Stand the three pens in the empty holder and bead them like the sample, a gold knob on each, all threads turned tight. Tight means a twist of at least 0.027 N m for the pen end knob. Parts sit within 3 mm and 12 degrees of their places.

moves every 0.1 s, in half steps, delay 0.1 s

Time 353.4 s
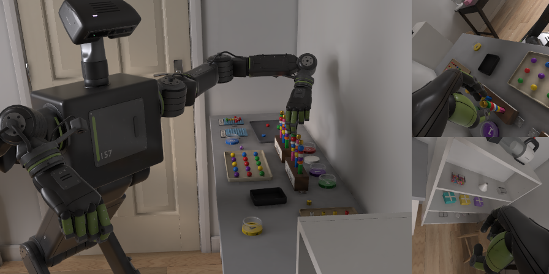C519 R446604418501600500582499442013t517527606i518567607m507544574r490540566l479539560e354582422 L569624611500600500541500591020t515471624i524436626m506436625r490459562l479461558e510576639

L500498498500460500500r500500502
L500496500500434500500
L498496500500414500500r500501501
L498496500500402500500r500501501
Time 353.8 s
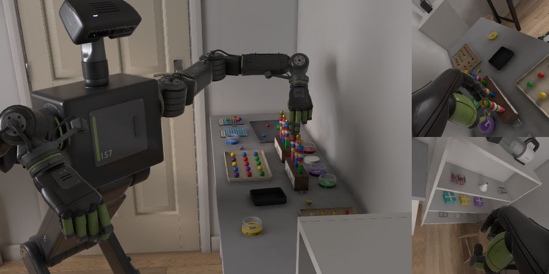C519 R446604418501600500582499442013t517527606i518567607m507544574r490540566l479539560e354582422 L570624611499600500505500600020t515471624i524436626m506436625r490459565l478461559e503574642

L498496500499402498500
L500496500500402498500
L500496498500400498500
L501496496499408498500
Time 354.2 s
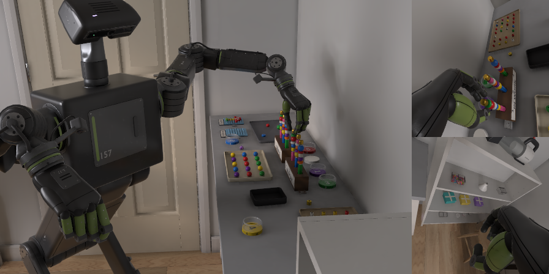C519 R446604418501600500582499442013t517527606i518567607m507544574r490540566l479539560e354582422 L570624612499600501435499576020t515471624i524436626m506436625r490460566l478461559e486567646

L501496496499424498500
L502496499500434500500
L502496499500442500500
L501498496499454498500
